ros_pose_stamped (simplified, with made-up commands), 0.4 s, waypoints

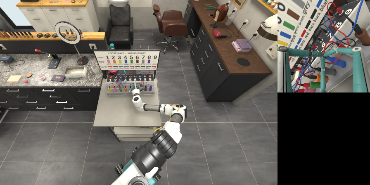R 623 -531 1015, 76 -55 -34, -31 14 -94, 3, tips 0 -10 167, 7 1 166, -7 1 166. Base. Head -42 57. Camera 22 -55 2044, 40 -35 -84, -66 -75 0
pose: {position: {x: 0.6232, y: -0.5306, z: 1.0154}, orientation: {x: -0.397, y: 0.715, z: -0.521, w: 0.245}}
gripper: {position: 0.0034}
thumb: {thumb_x: 0.0000, thumb_y: -0.0102, thumb_z: 0.1666}
index: {index_x: 0.0065, index_y: 0.0011, index_z: 0.1661}
middle: {middle_x: -0.0074, middle_y: 0.0014, middle_z: 0.1663}
base: {forward: 0.0000, left: 0.0000, turn_left: 0.000}
head: {pan: -0.725, tilt: 1.003}

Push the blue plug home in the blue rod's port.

pose: {position: {x: 0.6229, y: -0.5307, z: 0.9986}, orientation: {x: -0.399, y: 0.716, z: -0.519, w: 0.243}}
gripper: {position: 0.0000}
thumb: {thumb_x: 0.0000, thumb_y: -0.0004, thumb_z: 0.1617}
index: {index_x: -0.0005, index_y: -0.0003, index_z: 0.1621}
middle: {middle_x: 0.0017, middle_y: -0.0008, middle_z: 0.1610}
head: {pan: -0.723, tilt: 1.003}
